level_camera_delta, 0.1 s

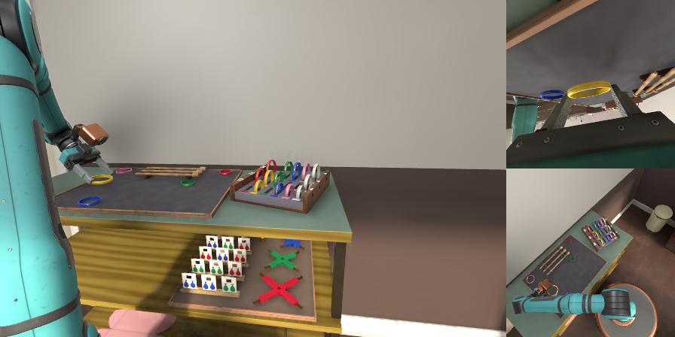R -525 260 897, 70 68 -24, 33 0 94, 73. Camera 314, -1 27 96, 100 3 0

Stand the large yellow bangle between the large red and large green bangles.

R570482505505502513498
